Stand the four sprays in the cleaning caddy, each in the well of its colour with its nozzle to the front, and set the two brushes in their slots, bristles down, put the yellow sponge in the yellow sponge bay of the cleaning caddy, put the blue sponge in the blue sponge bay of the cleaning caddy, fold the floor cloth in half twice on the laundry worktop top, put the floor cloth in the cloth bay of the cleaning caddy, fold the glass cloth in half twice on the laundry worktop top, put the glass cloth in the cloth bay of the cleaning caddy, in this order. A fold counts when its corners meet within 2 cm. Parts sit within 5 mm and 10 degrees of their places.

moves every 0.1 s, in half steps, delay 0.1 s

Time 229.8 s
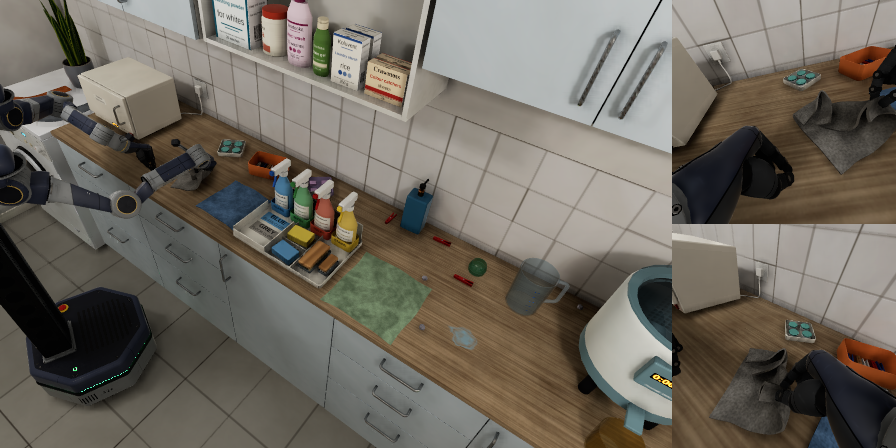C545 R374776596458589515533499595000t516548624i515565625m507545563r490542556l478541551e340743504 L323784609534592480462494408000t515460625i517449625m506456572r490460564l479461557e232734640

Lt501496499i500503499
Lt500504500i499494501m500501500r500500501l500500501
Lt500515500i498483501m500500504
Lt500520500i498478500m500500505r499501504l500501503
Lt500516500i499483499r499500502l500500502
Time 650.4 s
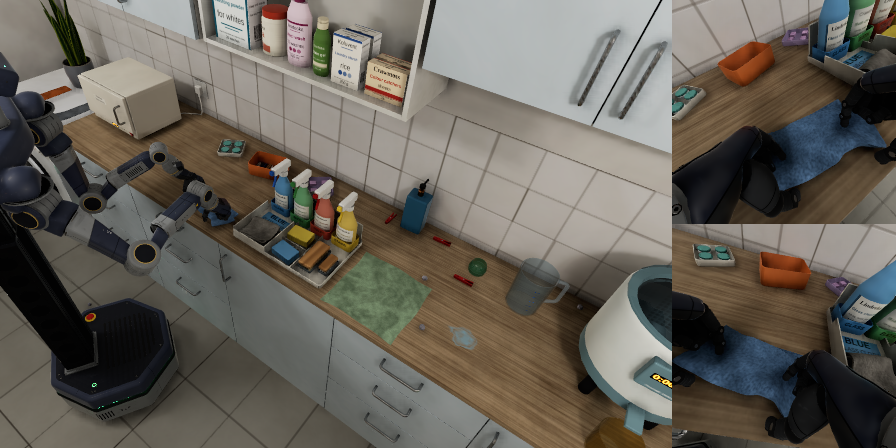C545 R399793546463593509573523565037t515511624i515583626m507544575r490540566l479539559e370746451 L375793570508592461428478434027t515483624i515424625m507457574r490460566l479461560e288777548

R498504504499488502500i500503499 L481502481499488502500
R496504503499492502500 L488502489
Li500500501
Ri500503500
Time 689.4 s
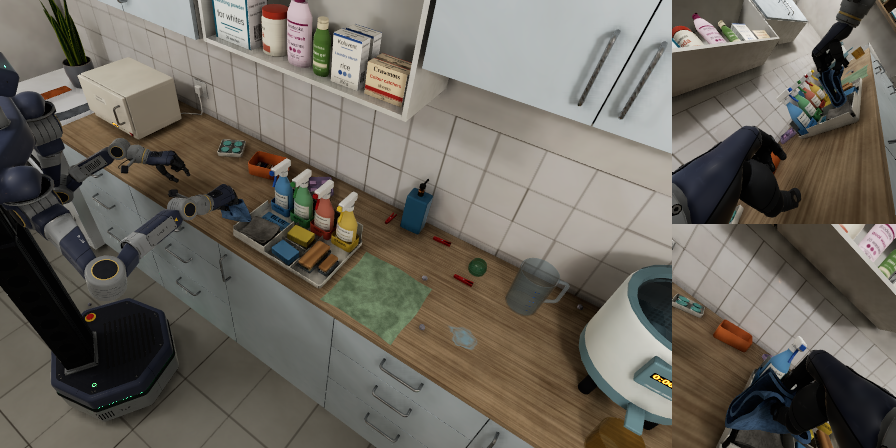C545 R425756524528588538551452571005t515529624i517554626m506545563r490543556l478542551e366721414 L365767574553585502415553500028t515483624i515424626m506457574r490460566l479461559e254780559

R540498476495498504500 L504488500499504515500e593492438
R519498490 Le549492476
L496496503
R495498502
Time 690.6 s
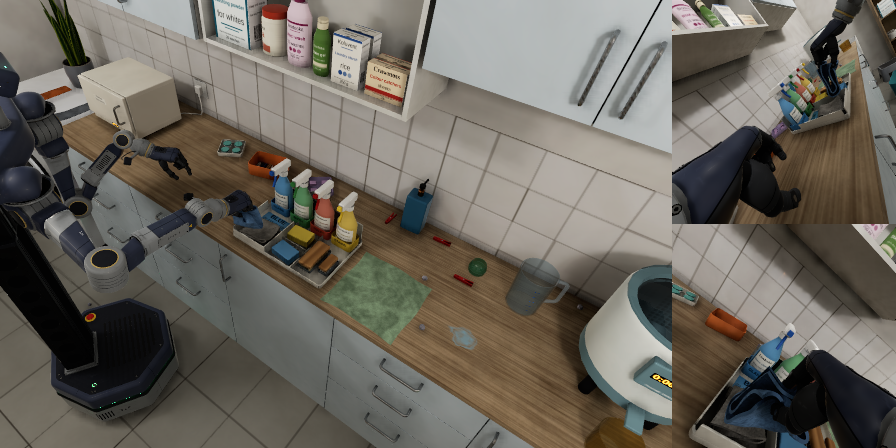C545 R435756518525590535553457573005t515529624i517554626m506545563r490543556l478542551e368716415 L367765574543590499410543502028t515483624i515424626m506457574r490460566l479461559e274780543

R494496503
L496500503
hold
R497498501
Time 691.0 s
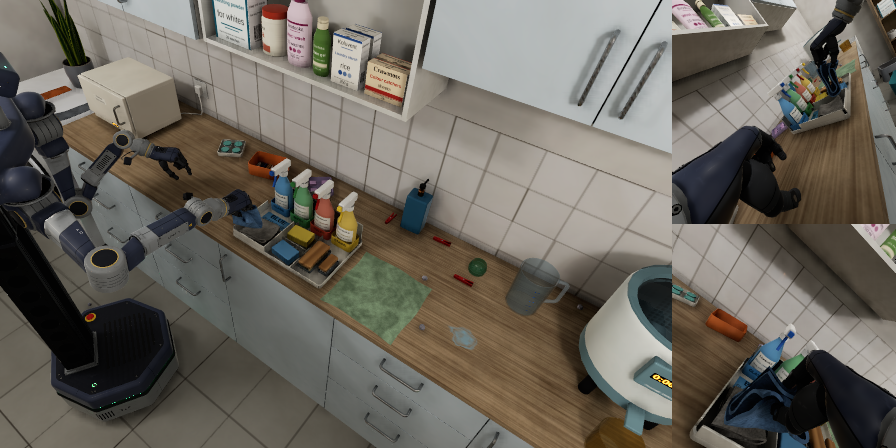C545 R435756518525590535552457573005t515529624i517554626m506545563r490543556l478542551e368715415 L367765574543590499410543502028t515483624i515424626m506457574r490460566l479461559e274780543

hold
R499498502
R507500513504500497500
R515502528508500493500
R526506545513500489500
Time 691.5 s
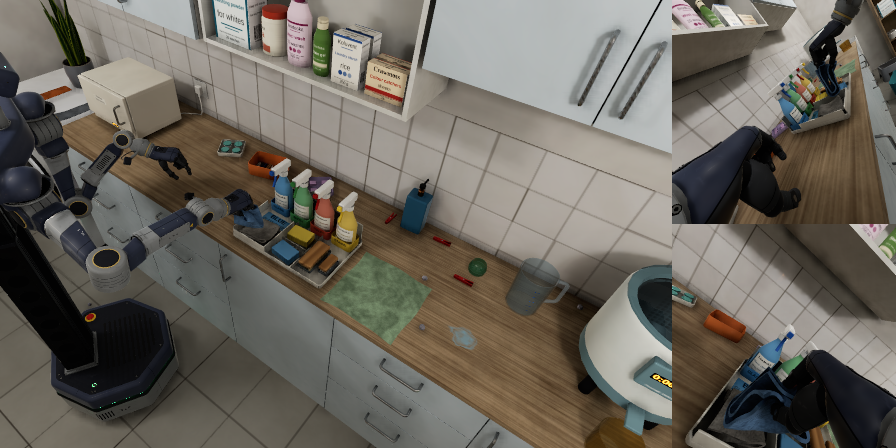C545 R436756520526589537552454572005t515529624i517554626m506545563r490543556l478542551e368716416 L366765574543590499410543502028t515483624i515424626m506457574r490460566l479461559e274780543

R538508556516502486500
R541510560519502485500
R539512559519500485500
R537518555519500485500
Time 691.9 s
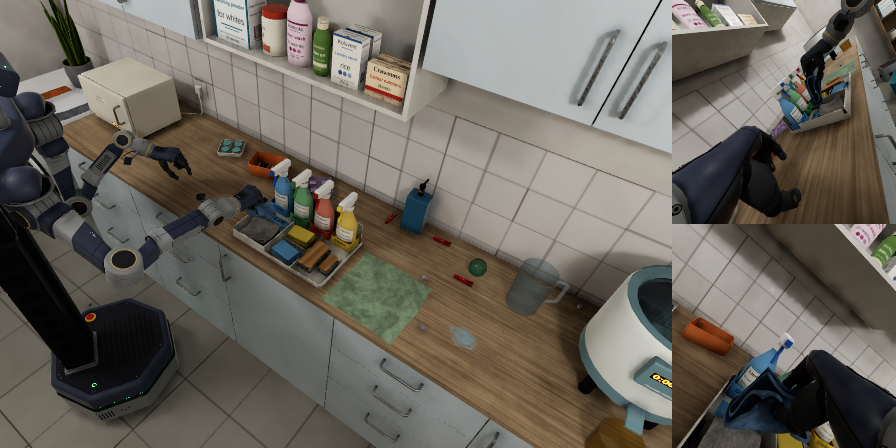C545 R445758533535581548547441565005t515529624i517554626m506545563r490543556l478542551e371727425 L367765574543590499410543502028t515483624i515424626m506457574r490460566l479461559e274780543

R532524551519500485500
R528530542515500488500
R523536534512502490500
R516540526509502491500
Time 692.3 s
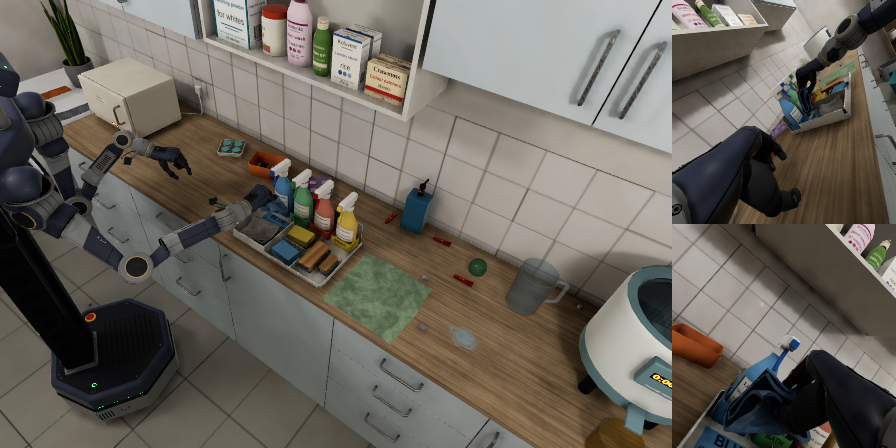C545 R454764543541571558541429557005t515529624i517554626m506545563r490543556l478542551e367749443 L367765574543590499410543502028t515483624i515424626m506457574r490460566l479461559e274780543

R510542519508500493500
R504542509
R497540501498500499500
R493534492495502502500
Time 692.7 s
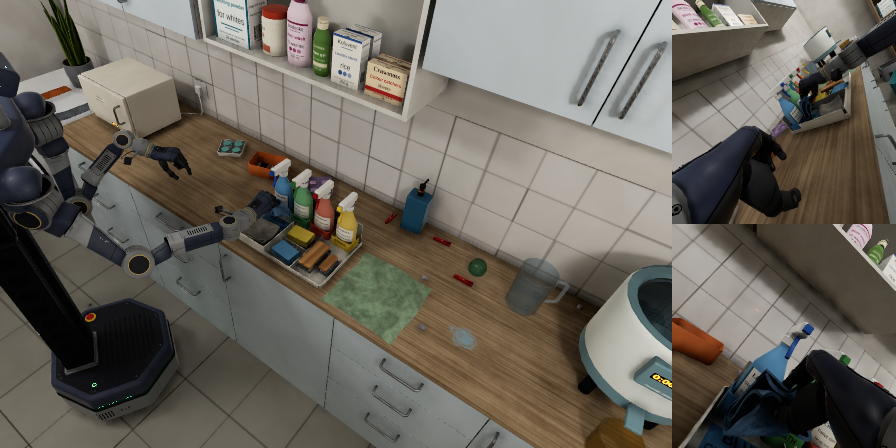C545 R456774547543567560539426554005t515529624i517554626m506545563r490543556l478542551e362758457 L366765575543590499410543502028t515483624i515424626m506457574r490460566l479461559e274780543

R488528485494502503500
R485522481494500503500e496502478
R483518480494500503500e498498474
R482516479493500505500
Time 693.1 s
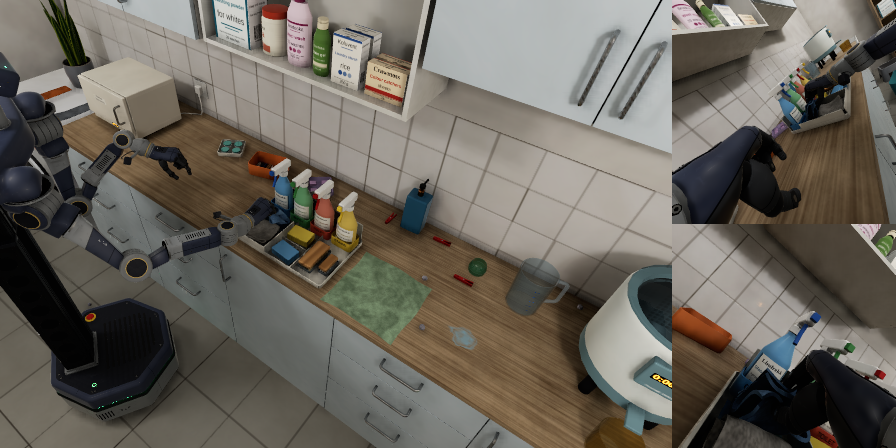C545 R454780544542571557541429557005t515529624i517554626m506545563r490543556l478542551e360760455 L366765574543590499410543502028t515483624i515424626m506457574r490460566l479461559e274780543

R482514479493500505500
R483512480493500505500
R486508484494498503500
R490502488496498503500
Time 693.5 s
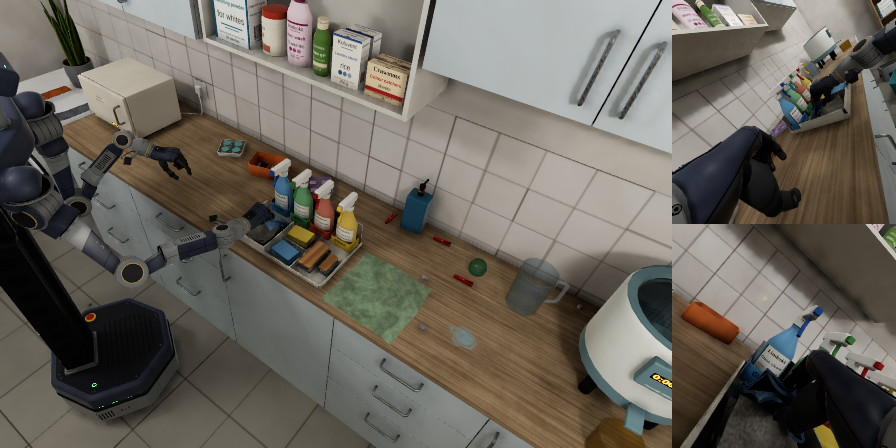C545 R451783540540575554544433560005t515529624i517554626m506545563r490543556l478542551e359759449 L366765574543590499410543502028t515483624i515424626m506457574r490460566l479461559e274780544

hold
hold
hold
R496496500
R495494497t500510497i501490496m500500502r500500501l500500501
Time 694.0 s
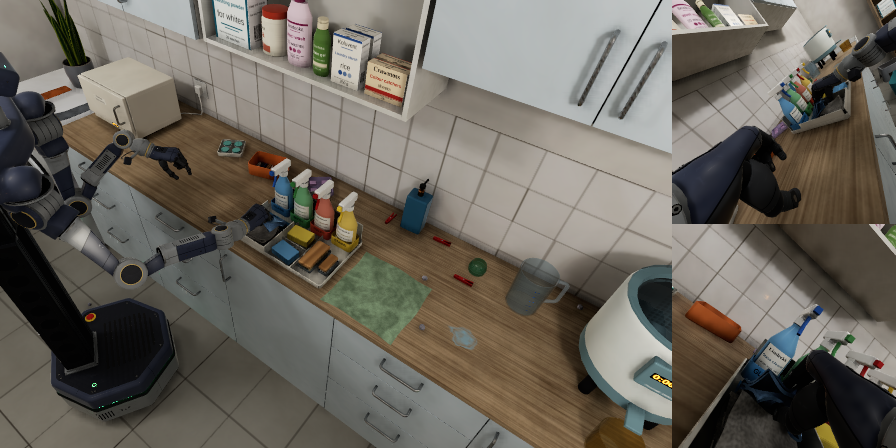C545 R450784538538576553544435562005t515529624i517554626m506545563r490543556l478542551e359759447 L366765575543590499410543502028t515483624i515424626m506457574r490460566l479461559e274780544

R494490495t500499500i499507500m500499506r500499504l501498505
R493490492t500490500i499521500m500497508r500498508l501497506
R492488489t500488500i499521499m500499505r500498506l501498507
R489488490t500488500i500519498m500500502
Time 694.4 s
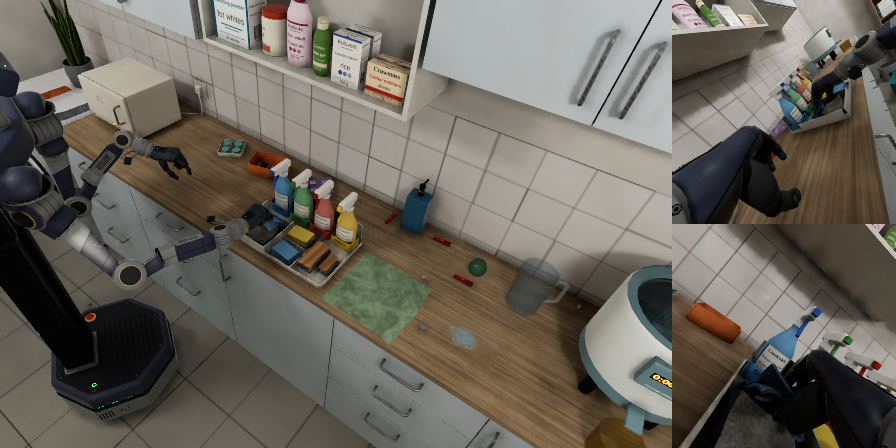C545 R449783537538576553544435562007t515528624i516558626m506544567r490542558l478540553e359759445 L366765574543590499410543502028t515483624i515424626m506457574r490460566l479461559e274780544

R488490485t500495500i500507499m500500502r500500502
R484490483t500499500m500500504r500500502l500500501
R483488477i500498500l500500501
R478484473r500500502e490496463
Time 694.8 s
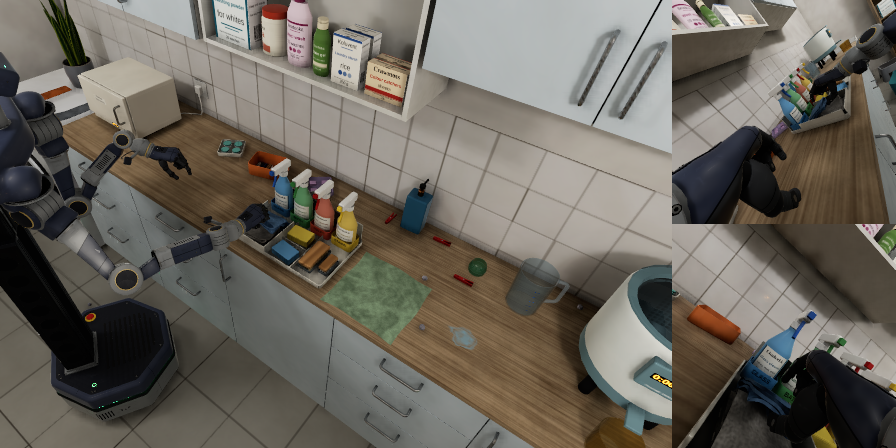C545 R447781534538576553544435562029t515516624i515578625m506543572r490540564l479539559e357759440 L366765574543590499410543502028t515483624i515424626m506457574r490460566l479461559e274780544

R473468466
R469452459
R466440457500500500500
R467438460e492468442
